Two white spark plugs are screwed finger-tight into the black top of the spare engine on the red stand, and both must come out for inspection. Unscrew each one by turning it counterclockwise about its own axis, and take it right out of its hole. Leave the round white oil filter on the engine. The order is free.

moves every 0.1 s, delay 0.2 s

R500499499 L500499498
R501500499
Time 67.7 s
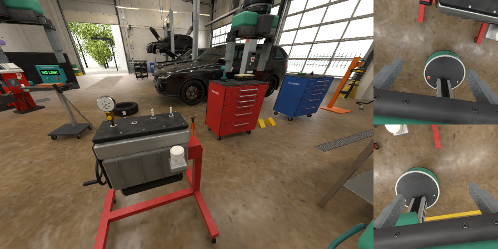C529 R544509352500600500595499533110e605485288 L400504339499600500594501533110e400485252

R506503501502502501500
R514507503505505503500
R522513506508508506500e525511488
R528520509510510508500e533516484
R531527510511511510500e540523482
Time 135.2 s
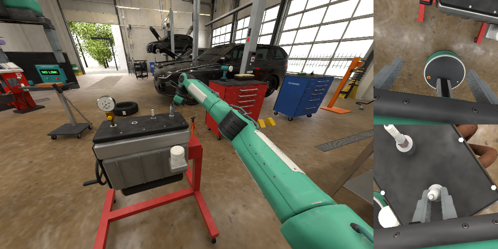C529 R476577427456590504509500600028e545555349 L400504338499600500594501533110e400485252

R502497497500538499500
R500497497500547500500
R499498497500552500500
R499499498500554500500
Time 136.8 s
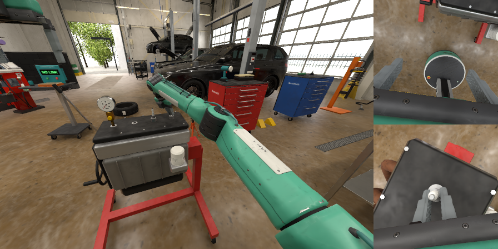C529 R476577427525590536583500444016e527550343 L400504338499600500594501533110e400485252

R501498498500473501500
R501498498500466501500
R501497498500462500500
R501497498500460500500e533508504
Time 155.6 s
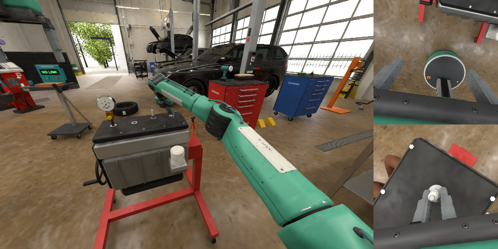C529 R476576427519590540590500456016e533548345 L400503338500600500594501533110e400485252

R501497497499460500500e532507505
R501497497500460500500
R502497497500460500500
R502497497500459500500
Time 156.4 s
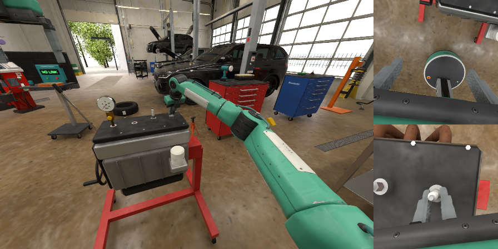C529 R476576427472590534578501563016e557556349 L400504338499600500594501533110e400485251

R503498499501463500500
R502498499501470500500 L501499498
R502499499501478500500
R502499499500486500500
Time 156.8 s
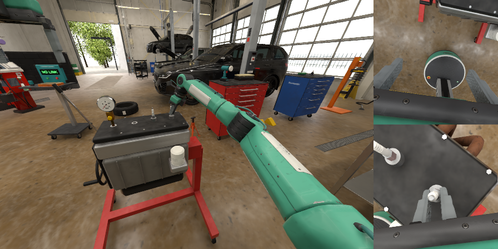C529 R476576427458590513531501595016e552557349 L400504338499600500594501533110e400485251

R502499499500493500500
hold
R503499499
L501499499
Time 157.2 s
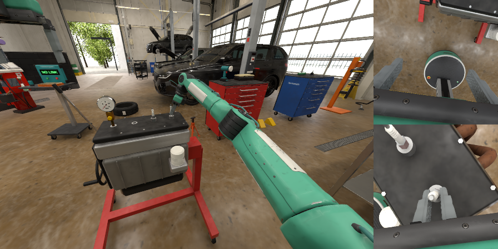C529 R475576427456590503509500600016e545554348 L400504338499600500594501533110e400485252

hold
R503499499500500500521
R503499499500502500500
R503499499500506500500
R502498498500516499500e515503501
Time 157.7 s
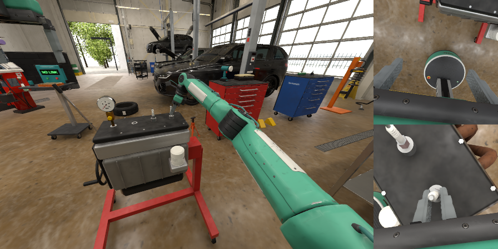C529 R476576427456590503508500600026e545554348 L400504338499600500594501533110e400485252

R501497498500527499500
R502496497500538500500
R501497497500546500500
R500498497500552500500e507495499
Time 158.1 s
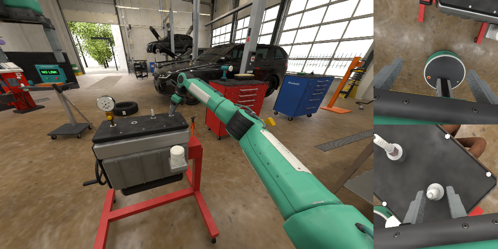C529 R476575427460590516537500593037e552555349 L400503338499600500594501533110e400485252

R499499498500554500500
R499499498500555500500
R498499499500555500500
R499499499500554500500e454487494
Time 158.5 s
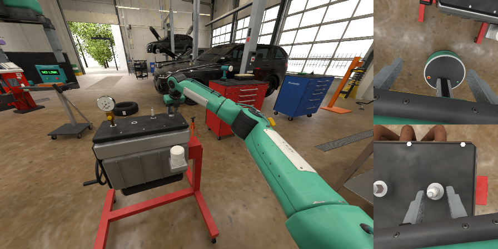C529 R476575427482590540591500542037e556554349 L400503338499600500594501533110e400485252

R499501499500551500500
R501500500500543500500
R501501500500533500463
R502501499500521499500
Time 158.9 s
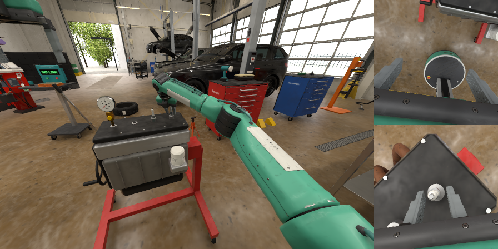C529 R476576427514590541595500467037e540549347 L400504338499600500594501533110e400485252

R501500499501510499500
R501500499501502500500
R501500499500497500500
R501499498500489500500
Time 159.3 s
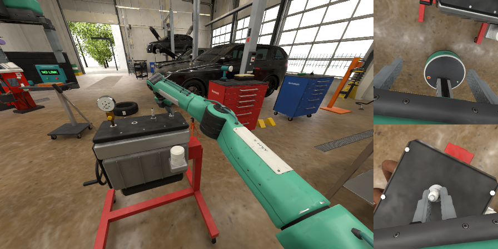C529 R476576427525590536582500443016e526548343 L400504338499600500594501533110e400485252

R501499498500482500500
R501498498500473500500e533504509
R501498497500466501500
R501498497500462500500
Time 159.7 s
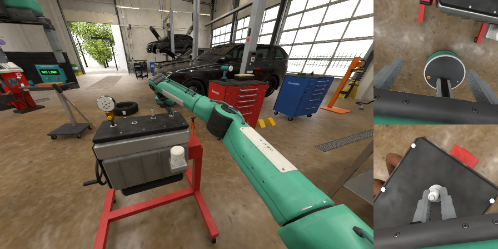C529 R476576427518590540592500460016e532549345 L400504338499600500594501533110e400485252

R501498497500461500500
R501497497499460500500
R502497497500459500500e522508503
R502497497500459499500
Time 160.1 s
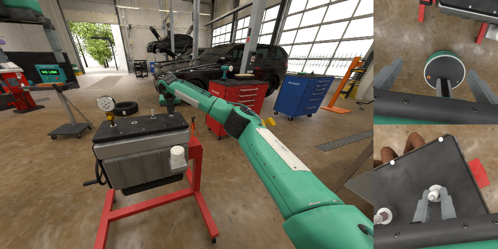C529 R476576427493590544599500515016e549552348 L400504338499600500594501533110e400485251

R502497498500460499500
R502497498500460500500
R503497498500460500500
R503498498500461500500
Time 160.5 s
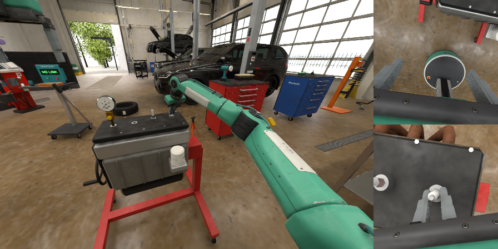C529 R476576427470590532573500568016e557555349 L400504338499600500594501533110e400485251

R502498499501463500500
R502499499501470500500
R502499499500477500500
R502499499500486500500
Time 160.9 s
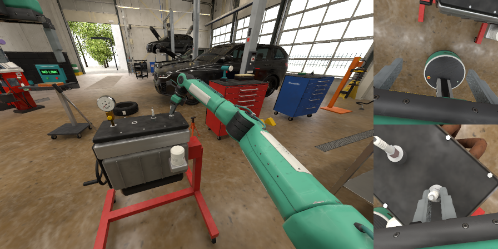C529 R476576427457590509522500598016e550556349 L400504338499600500594501533110e400485252

R502500499501494500521
R503499499501500500500
R502499499500505500500e503498500
R501498498500516499500
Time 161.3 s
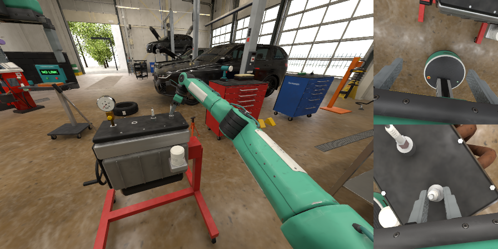C529 R476576427456590504509500600035e546554348 L400504338499600500594501533110e400485252

R501497498500527499500
R502498497500538500500
R501497497500547501500
R500498497500552500500
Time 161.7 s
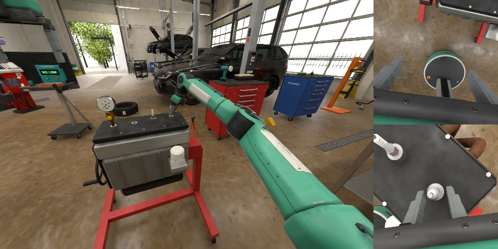C529 R476575427460590516537500593037e553555349 L400504338499600500594501533110e400485252

R499498498499554500500e490488498
R498499498500554500500
R499499499500554500500
R499500499500554500500
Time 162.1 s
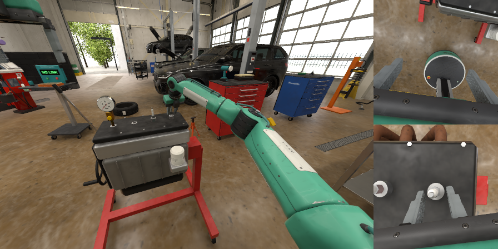C529 R476575427482590540591500542037e556554349 L400504338499600500594501533110e400485252

R500500500500552500500
R500500499500544500500
R501501499500533500463
R502501499500520499500
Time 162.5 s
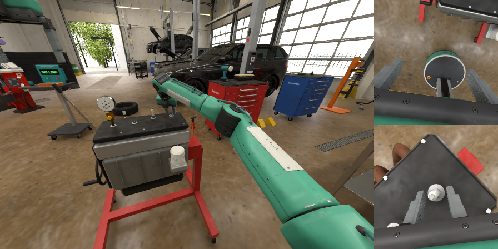C529 R476575427514590541594500467037e540549347 L400504338499600500594501533110e400485252

R502500499500510499500
hold
R501499499501497500500
R501499498500489500500
